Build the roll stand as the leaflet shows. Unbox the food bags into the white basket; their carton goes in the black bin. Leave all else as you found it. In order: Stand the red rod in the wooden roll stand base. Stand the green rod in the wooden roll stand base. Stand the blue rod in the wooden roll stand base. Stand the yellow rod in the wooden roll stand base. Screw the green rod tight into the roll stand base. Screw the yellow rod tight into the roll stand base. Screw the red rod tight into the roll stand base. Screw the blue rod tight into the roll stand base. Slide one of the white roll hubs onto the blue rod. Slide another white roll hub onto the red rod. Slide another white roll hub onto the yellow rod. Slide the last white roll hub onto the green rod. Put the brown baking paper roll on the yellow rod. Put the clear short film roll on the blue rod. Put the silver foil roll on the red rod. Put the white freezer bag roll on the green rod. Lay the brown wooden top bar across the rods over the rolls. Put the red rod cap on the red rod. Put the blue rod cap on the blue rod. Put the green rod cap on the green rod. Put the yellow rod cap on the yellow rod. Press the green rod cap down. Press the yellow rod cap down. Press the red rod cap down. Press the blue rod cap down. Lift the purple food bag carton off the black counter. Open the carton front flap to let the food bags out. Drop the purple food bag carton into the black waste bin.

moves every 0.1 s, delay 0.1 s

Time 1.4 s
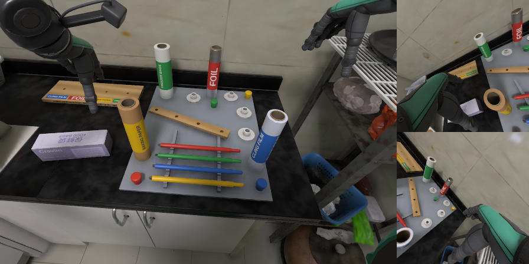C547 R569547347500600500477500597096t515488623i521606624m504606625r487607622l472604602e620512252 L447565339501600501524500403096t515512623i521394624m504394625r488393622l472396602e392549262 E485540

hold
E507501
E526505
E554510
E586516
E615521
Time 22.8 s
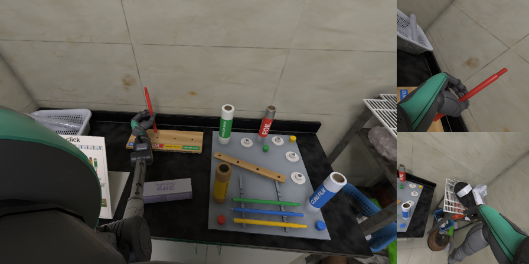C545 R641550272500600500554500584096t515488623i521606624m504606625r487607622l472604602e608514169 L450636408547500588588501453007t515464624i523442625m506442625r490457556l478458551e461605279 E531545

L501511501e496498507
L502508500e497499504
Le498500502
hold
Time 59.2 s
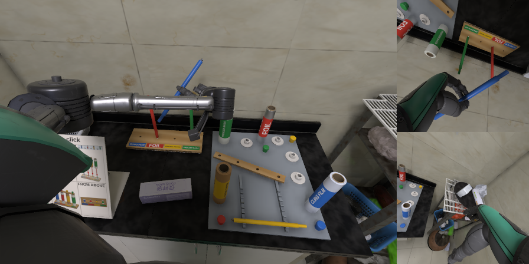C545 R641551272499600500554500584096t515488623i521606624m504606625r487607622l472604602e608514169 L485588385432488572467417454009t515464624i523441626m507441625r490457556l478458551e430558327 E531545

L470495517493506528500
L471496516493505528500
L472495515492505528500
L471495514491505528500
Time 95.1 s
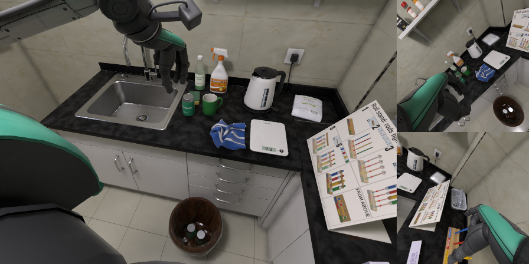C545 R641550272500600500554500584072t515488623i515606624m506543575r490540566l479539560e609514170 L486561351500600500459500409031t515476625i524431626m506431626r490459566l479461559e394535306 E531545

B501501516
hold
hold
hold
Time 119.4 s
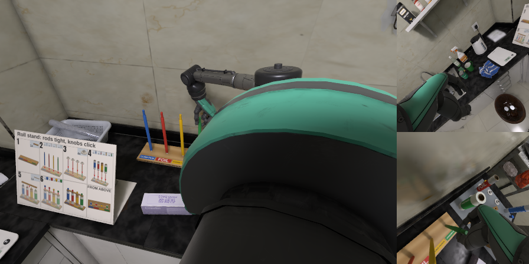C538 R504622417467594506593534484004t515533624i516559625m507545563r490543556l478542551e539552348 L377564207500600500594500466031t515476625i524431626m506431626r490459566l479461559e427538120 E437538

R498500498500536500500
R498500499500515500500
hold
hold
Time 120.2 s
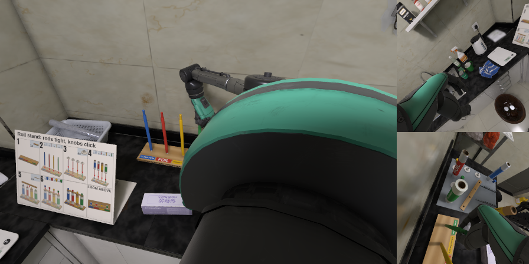C538 R504622417472594519580534450005t516533624i515560626m507545563r490543556l478542551e537554348 L377564207500600500594500466031t515476625i524431626m506431626r490459566l479461559e427538120 E437538

R500500503500463500500t500498500i500501500
R500500504499448499500t500497500i500501500
R500500504499440499500i500502499
R499500503500439500500
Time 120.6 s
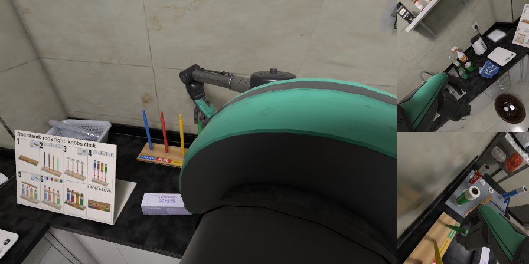C538 R504622417467594500594533501009t515530624i515564626m507545563r490543556l478542551e542550347 L377564207500600500594500466031t515476625i524431626m506431626r490459566l479461559e427538120 E437538

R499500503500439500500
R498500502500439500500i500501500m500500502r500499502l500499501
R497500502500439500500t500499500m500500504r500498506l501498505
R497500501500439500500m500499504r500499504l500499503
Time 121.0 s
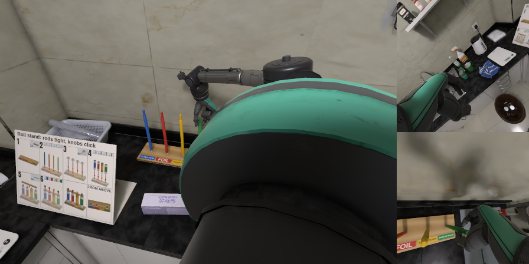C538 R504622418482594472552534579010t515530624i515565625m507545565r490542559l478541553e549542346 L377564207500600500594500466031t515476625i524431626m506431626r490459566l479461559e427538120 E437538

R497499501500439500500m499499507r500497504l501499505
R496499501500439500500m499500504r500498504l501499504
R496499500500439500500m500501504
R497500499500438500500m500500502
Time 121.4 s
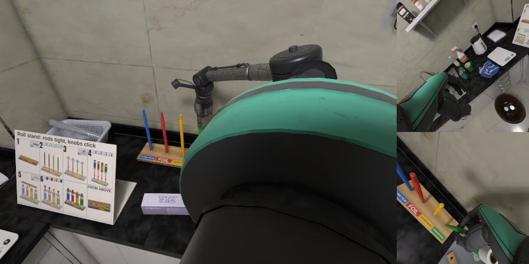C538 R503622418507594466484534593011t515529624i515565625m506544571r490539564l479539558e550540345 L377564207500600500594500466031t515476625i524431626m506431626r490459566l479461559e427538120 E437538

R497499498500438500500m500500502r500501501l500500501
R497500498500438500500m500500502r500501501
R498500497500438500500m500500502
R499500496500438500500r500500501
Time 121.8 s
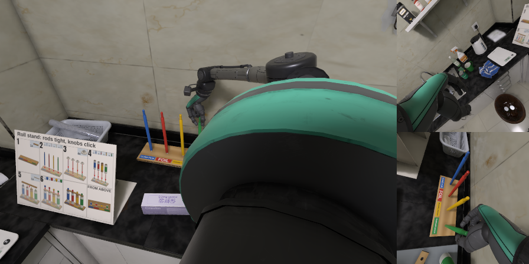C538 R503622417532594486414535538011t515529624i515565625m506544574r490540565l479539559e546546346 L377564207500600500594500466031t515476625i524431626m506431626r490459566l479461559e427538120 E437538

R500500496500438500500
R501500497500438500500e474515503
R501499497500438500500
R502498497501439499500
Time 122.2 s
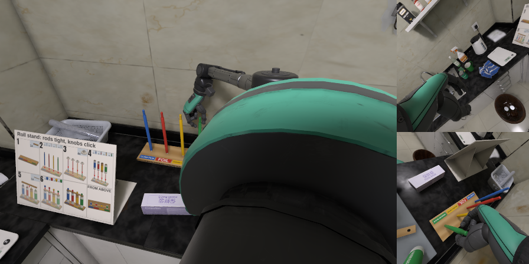C538 R503623417531594515416535459011t515529624i515565625m506544574r490540566l479539559e537553348 L377564207500600500594500466031t515476625i524431626m506431626r490459566l479461559e427537120 E437538

R503501496500439499500
R504500498500439499500
R504499499500438499500
R504500500500442499500
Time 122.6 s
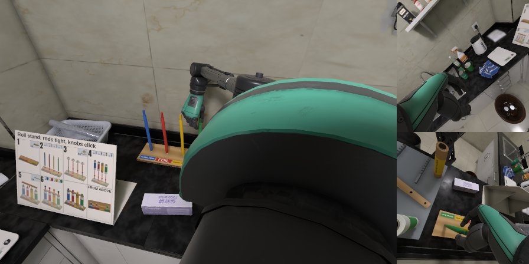C538 R503623417509594534477535409011t515529624i515565625m506544574r490540566l479539559e530554349 L377564207500600500594500466031t515476625i524431626m506431626r490459566l479461559e427537120 E437538

R502500500500463499500
R501500499500485499500
hold
hold
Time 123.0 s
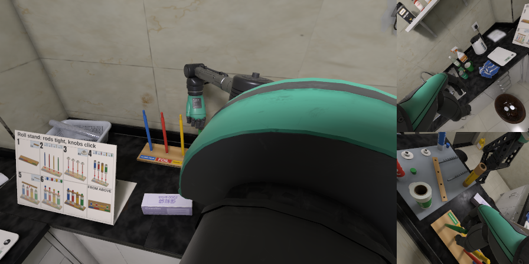C538 R503623416498594535509535407011t515529624i515565625m506544574r490540566l479539559e530554349 L377564207500600500594500466031t515476625i524431626m506431626r490459566l479461559e427537120 E437538

R501499500500501500500t500501500i500498500
R501499500t500503500i500496500
R501499500500502500500
R500500500500503500500t499503500i500496500
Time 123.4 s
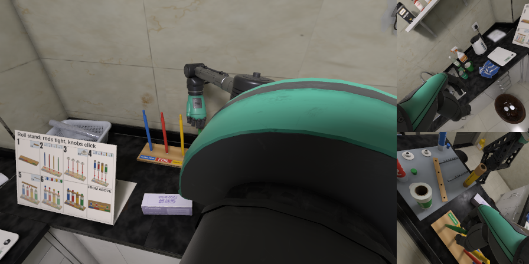C538 R504622416498594535508535407007t515531624i515562625m506544574r490540566l479539559e530554349 L377564207500600500594500466031t515476625i524431626m506431626r490459566l479461559e427537120 E437538

R500500500500504500500t499503500i500496500
R499500500500507500500i500499500
R499500500500518500500t500501500i500497499
R498500500500530501500t501505499i501493498m500500498r500501498l500500499
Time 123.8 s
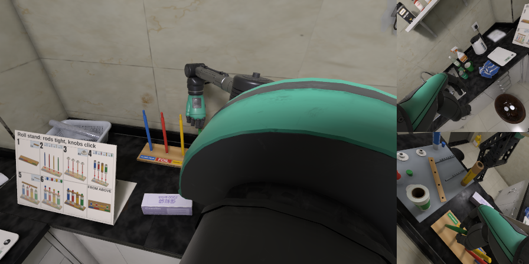C538 R503623416503594535496535406005t515532624i515561625m506544574r490540566l479539559e529554349 L377564207500600500594500466031t515476625i524431626m506431626r490459566l479461559e427537120 E437538

R497500501500543501500t502510497i502489496m500500497r500500497l501500497
R497500502500553500500m500500497r500500497
R497500502500559500500t502511497i502490497m500500497r500500497l501501497e516495499
R498500502501560501500m500500497r500500497
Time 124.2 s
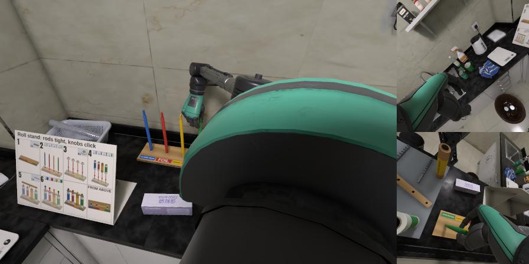C538 R503623417525594525436535432003t515533624i516559625m506544571r490540562l479540556e532554348 L377564207500600500594500466031t515476625i524431626m506431626r490459566l479461559e427537120 E437538

R499500503501560501500m500500497r500500497l500500498
R500500503500559501500t503511497m500500497r500500497l500500498
R500500503500559501500
R500500503500560500500m500500497r500501497l500501498
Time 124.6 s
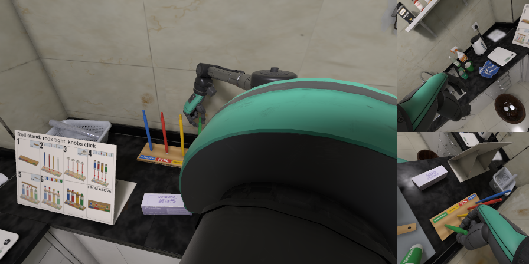C538 R503622417535594499406535503003t514533624i517559625m507544567r490540559l479540554e543549347 L377564207500600500594500466031t515476625i524431626m506431626r490459566l479461559e427538120 E437538

R501500502500560500500
R502500502500560500500t504511497m500500497l500501498
R503500501501559500500
R503501500501559500500i501490497m500501498r500501499l500501499
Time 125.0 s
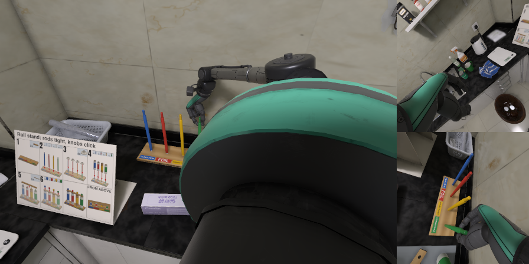C538 R504622418520594472448534578003t514534624i516559625m507544564r490541557l478541551e549541345 L377564207500600500594500466031t515476625i524431626m506431626r490459566l479461559e427538120 E437538

R503501500500560500500
R503500499500560500500
R503500499500560499500t504510497r499502499
R503501498500560499500
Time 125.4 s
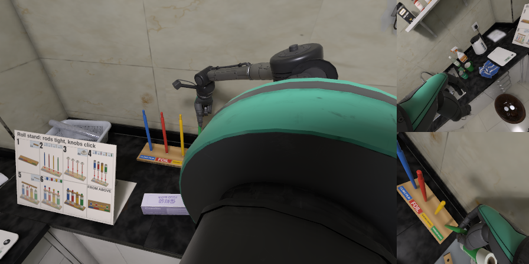C538 R504622418491594467524534591004t514533624i516559625m507545563r490543556l478542551e550539345 L377564207500600500594500466031t515476625i524431626m506431626r490459566l479461559e427538120 E437538

R502501497500560499500
R502500497500559500500
R501500497500559500500
R501501496499560500500
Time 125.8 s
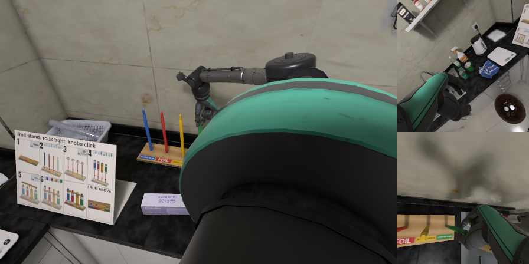C538 R504622418470594486584533543004t514533624i516559625m507545563r490543556l478542551e547545346 L377564207500600500594500466031t515476625i524431626m506431626r490459566l479461559e427538120 E437538

R500500496499560500500e481521503
R499500496500560500500e479517504
R498500496500559500500
R498500496499556500500t505511497
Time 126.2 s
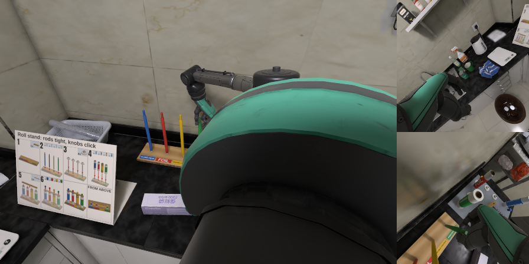C538 R504623417469594514588534466004t515533624i516559625m507545563r490543556l478542551e540552347 L377564207500600500594500466031t515476625i524431626m506431626r490459566l479461559e427537120 E437538

R498500498499536500500
R499500499500515500500
R499500500
hold
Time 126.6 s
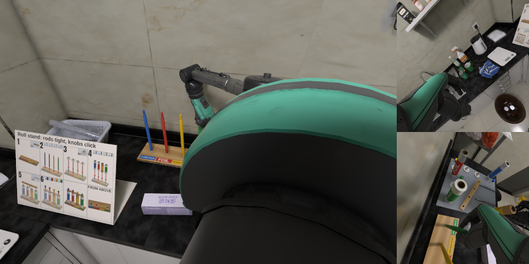C538 R504623416473594520578534447004t516534624i516560625m507545563r490543556l478542551e536554348 L377564207500600500594500466031t515476625i524431626m506431626r490459566l479461559e427538120 E437538

Rt502508498i501492498
R500500501499497500500t500502499i500497499
R500500501500495500500t499499500i500501500
R500500501500489500500t500499500
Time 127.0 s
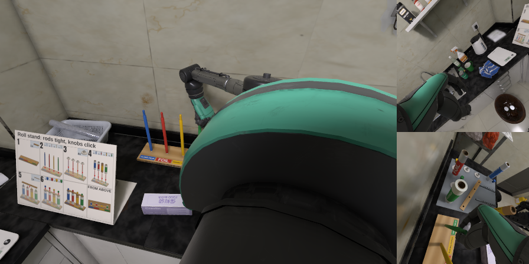C538 R504623417472594519579533449005t516533624i516561626m507545563r490543556l478542551e536554348 L377564207500600500594500466031t515476625i524431626m506431626r490459566l479461559e427537120 E437538

R500500501500480500500t500498500i500501500
R500500502500464500500t500497500i500502500
R501500504500449500500t500497500i500503500
R501501504499441500500i500502499
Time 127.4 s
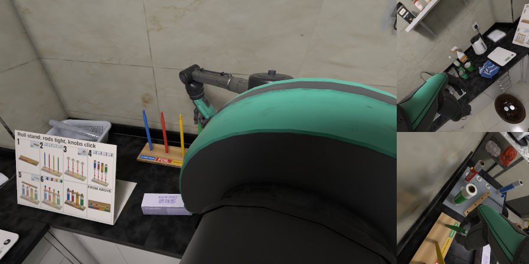C538 R504623417466594500594534501010t516529624i516564626m507545563r490543556l478542551e541551347 L377564207500600500594500466031t515476625i524431626m506431626r490459566l479461559e427537120 E437538

R499500503499439499500i500502499m500500501
R498500503500438499500t500499500m500499505r500499502l500500503
R498499503500438500500t499499500i499500500m500499506r500498506l501498505
R498499502500439500500r500499504l501497506
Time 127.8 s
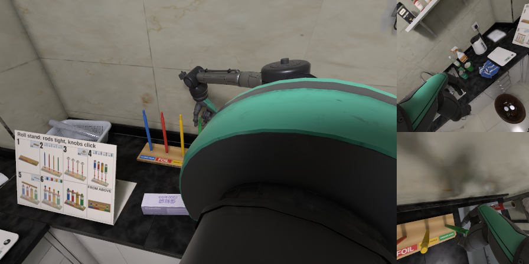C538 R504623418479594474560533573011t516529624i515566625m507544568r490542560l478541555e547544346 L377564207500600500594500466031t515476625i524431626m506431626r490459566l479461559e427537120 E437538

R497499501500439500500r500498506l500499503
R496500501500439500500m500500502r500499505l500500502
R496500500499439500500r500498503l500500502
R497500500500439500500m500500502r500500502
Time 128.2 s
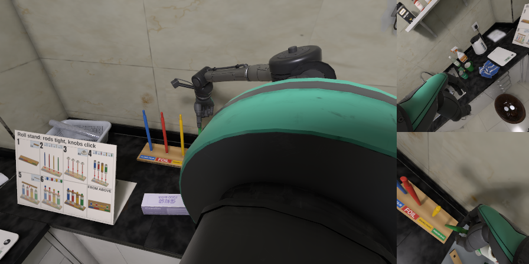C538 R503623417503594466494534594011t515528624i515565625m507544570r490540565l478540558e550539345 L377564207500600500594500466031t515476625i524431626m506431626r490459566l479461559e427537120 E437538

R497500499500439500500m500500502
R497500498500438500500m499500502l501500501
R497500497500438500500m499500502
R498499497500438500500m500500502
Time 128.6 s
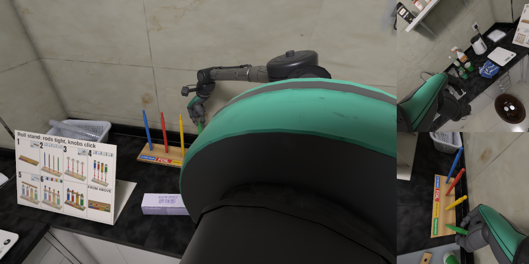C538 R503623417529594480425535556011t515528624i515565625m506544572r490540566l479540559e548543346 L377564207500600500594500466031t515476625i524431626m506431626r490459566l479461559e427537120 E437538

R499499497500438500500m500500502
R499499497500438500500m500500502
R500500496500438500500
R501500496500438500500e474512504
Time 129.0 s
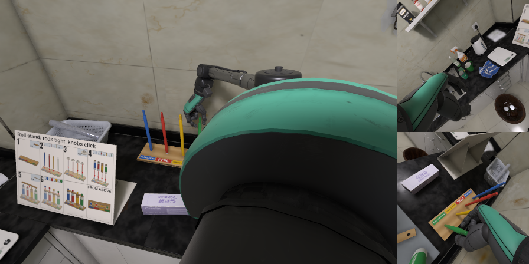C538 R503623417533594512412535468011t515528624i515565625m506543574r490540566l479540559e540552347 L377564207500600500594500466031t515476625i524431626m506431626r490459566l479461559e427537120 E437538

R502500497500438499500e473507504
R503499498500439499500
R503500497500439499500
R504500498500439499500
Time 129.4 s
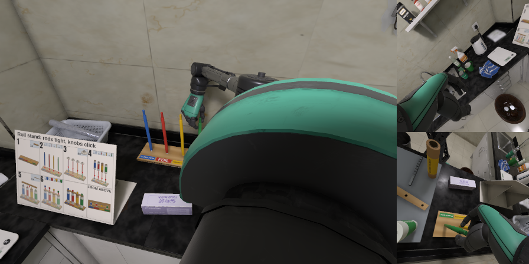C538 R503623416512594533468535412011t515528624i515565625m506543574r490540566l479540559e531554348 L377564207500600500594500466031t515476625i524431626m506431626r490459566l479461559e427538120 E437538

R504500499500442499500
R503499500500463499500
R501499500500485499500
hold
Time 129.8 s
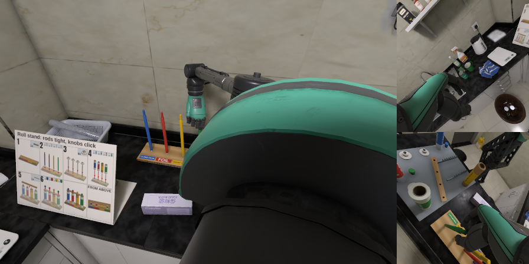C538 R503623416498594535509535407011t515528624i515565625m506543574r490540566l479540559e530554349 L377564207500600500594500466031t515476625i524431626m506431626r490459566l479461559e427538120 E437538

hold
R501500501t500502500i500498500
R502500501500501500500t500504500i501496500
Rt500504500
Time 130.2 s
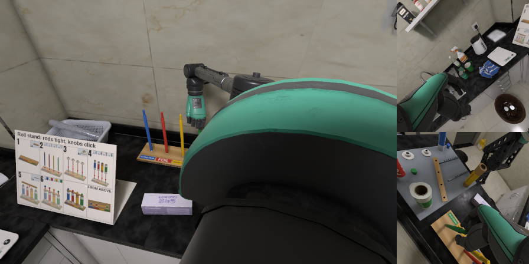C538 R504623416498594535508535407007t515531624i516563625m506543574r490540566l479540559e530554349 L377564207500600500594500466031t515476625i524431626m506431626r490459566l479461559e427538120 E437538

R501499500500502500500t499504500i500496500
R500499500500505500500t500504500i500496500
R499500500500508500500t500502500i500501500
R498500500500518501500t501503499i501496499
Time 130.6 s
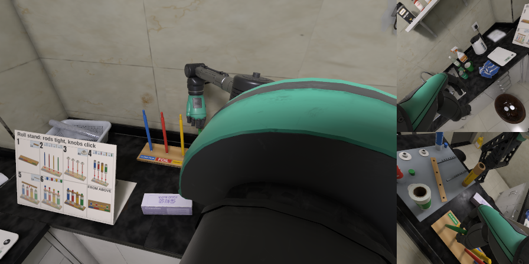C538 R504623416500594535503535406005t515533625i516562626m506543574r490540566l479540559e530554349 L377564207500600500594500466031t515476625i524431626m506431626r490459566l479461559e427538120 E437538

R498500500500530501500t501507497i501492497m500500497r500500498l500500498
R498500501500544500500t501510496i501489496r500500497
R497500502500553500500i501490497m500500497r500500497l501500497
R497499502501558501500t502511497m500500497r500500497e518495500
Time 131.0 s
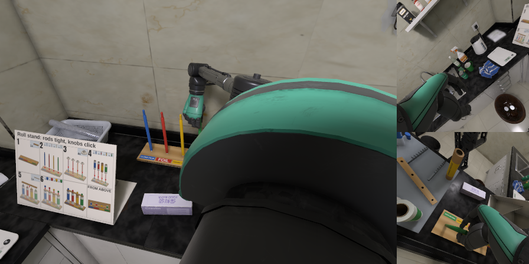C538 R503623416519594529452535420003t514534624i516560625m506544571r490540563l479540557e530555348 L377564207500600500594500466031t515476625i524431626m506431626r490459566l479461559e427538120 E437538

R498499502501559501500m500500497r500500497l501501498
R498500503500560501500m500500497r500500497l500500498
R499500504500560501500
R499500504500560500500t503510497m500500497r500501497l500500498
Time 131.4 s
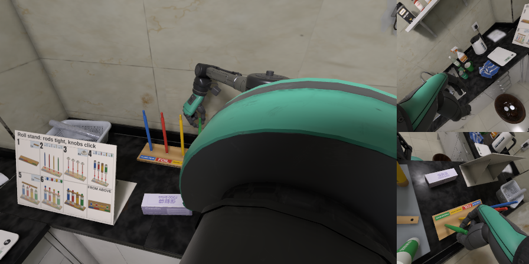C538 R503623417535594506408535483003t514534624i516560625m506544568r490540560l479540554e540552347 L377564207500600500594500466031t515476625i524431626m506431626r490459566l479461559e427537120 E437538

R500500503500559500500
R501500503500559500500m500500497r500501498l500501498
R502500503501560500500
R503500502501560500500m500501497r500501498l500501498
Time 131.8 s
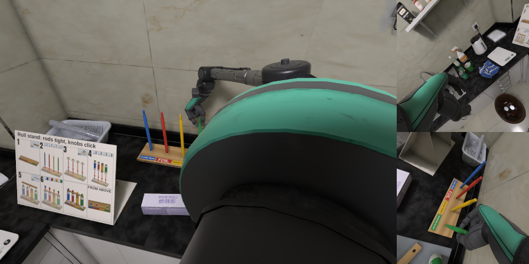C538 R504623418526594477433535565003t515533624i516559625m507544565r490541557l478541552e548544346 L377564207500600500594500466031t515476625i524431626m506431626r490459566l479461559e427537120 E437538

R503500501501560500500
R503500501500560501500
R503500501500561501500r499502499
R504500500500561500500
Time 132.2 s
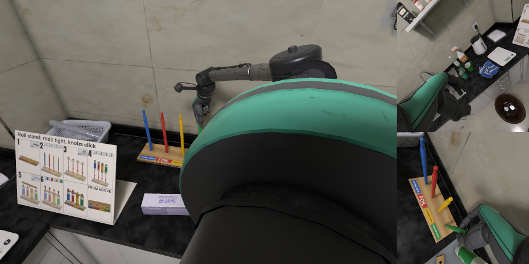C538 R504623418502594466494534594004t514534624i516559625m507545563r490542556l478541551e550539345 L377564207500600500594500466031t515476625i524431626m506431626r490459566l479461559e427537120 E437538

R503500499500560499500
R503500498500560500500
R502500498500560500500
R502500497500560500500
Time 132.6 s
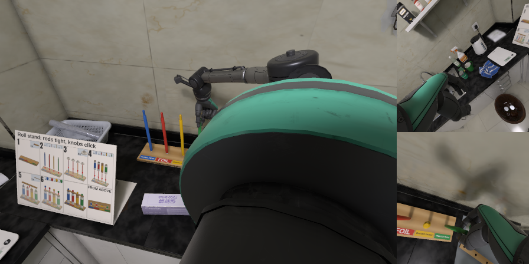C538 R504623418474594479573533560004t514534624i516559625m507545563r489543555l478541551e548543346 L377564207500600500594500466031t515476625i524431626m506431626r490459566l479461559e427537120 E437538

R501500497499560500500
R500500496499560500500e481520503
R499500496499561500500
R499499496500561500500
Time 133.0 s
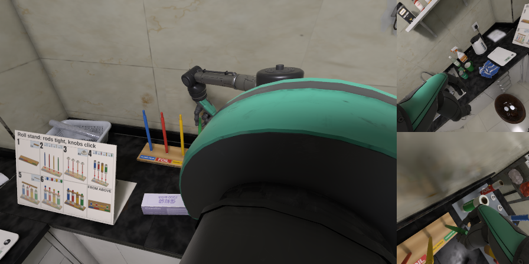C538 R504623417467594507593533485004t514534624i516560625m507545563r489543555l478541551e541551347 L377564207500600500594500466031t515476625i524431626m506431626r490459566l479461559e427538120 E437538

R498499497499556501500
R498500498499536501500
R499500499499515500500t504510497
hold
